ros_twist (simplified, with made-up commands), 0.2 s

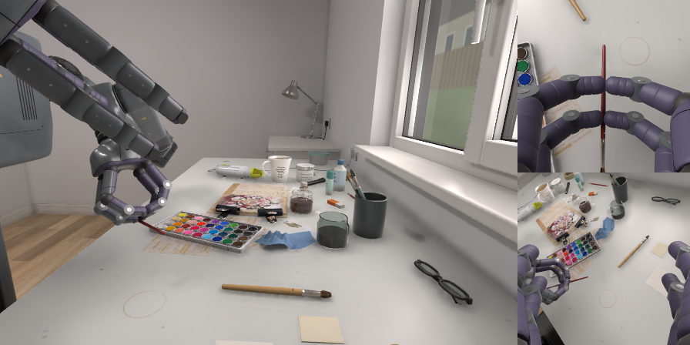R 544 -300 1064, 47 66 -59, 67 -70 -25, 151, tips 22 -87 176, 22 87 176, -22 87 176, -22 -87 176. L 461 -111 838, 44 -33 -83, -61 -79 0, 0, tips 22 9 155, 22 -7 156, -22 -10 156, -22 10 156. Camera 712 -633 1064, -4 97 -23, 100 5 1

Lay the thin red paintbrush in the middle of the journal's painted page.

right_twist: {linear: {x: 0.000, y: 0.000, z: 0.000}, angular: {x: 0.00, y: 0.00, z: 0.00}}
right_gripper: {position: 0.151}
right_thumb: {thumb_x: 0.000, thumb_y: 0.000, thumb_z: 0.000}
right_index: {index_x: 0.000, index_y: 0.000, index_z: 0.000}
right_middle: {middle_x: 0.000, middle_y: 0.000, middle_z: 0.000}
right_ring: {ring_x: 0.000, ring_y: 0.000, ring_z: 0.000}
left_twist: {linear: {x: 0.107, y: 0.200, z: 0.023}, angular: {x: -0.02, y: 0.00, z: 0.34}}
left_gripper: {position: 0.000}
left_thumb: {thumb_x: 0.000, thumb_y: 0.000, thumb_z: 0.000}
left_index: {index_x: 0.000, index_y: 0.000, index_z: 0.000}
left_middle: {middle_x: 0.000, middle_y: 0.000, middle_z: 0.000}
left_ring: {ring_x: 0.000, ring_y: 0.000, ring_z: 0.000}
